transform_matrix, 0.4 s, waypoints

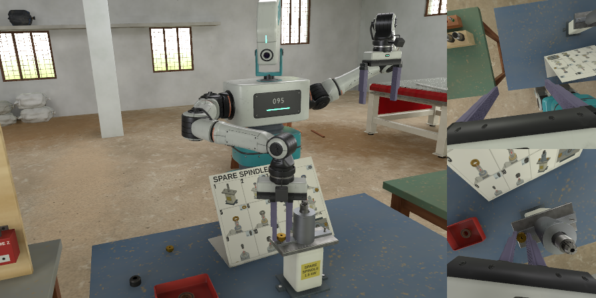R 585 -221 175, 0 0 -100, 48 88 0, 24. L 341 300 477, 0 0 -100, 0 -100 0, 128. Base. Camera 1348 -641 689, -91 31 -29, 33 94 -4
right matrix: -0.876 0.482 0.004 0.585 0.482 0.876 0.002 -0.221 -0.002 0.004 -1.000 0.175; gripper: 0.024
left matrix: 1.000 0.000 0.000 0.341 0.000 -1.000 0.000 0.300 0.000 0.000 -1.000 0.477; gripper: 0.128
base: 0.000 0.000 0.000

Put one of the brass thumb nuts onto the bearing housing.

right matrix: -0.100 0.995 0.004 0.585 0.995 0.100 -0.001 -0.222 -0.001 0.004 -1.000 0.173; gripper: 0.000
left matrix: 1.000 0.000 0.000 0.342 0.000 -1.000 0.000 0.300 0.000 0.000 -1.000 0.477
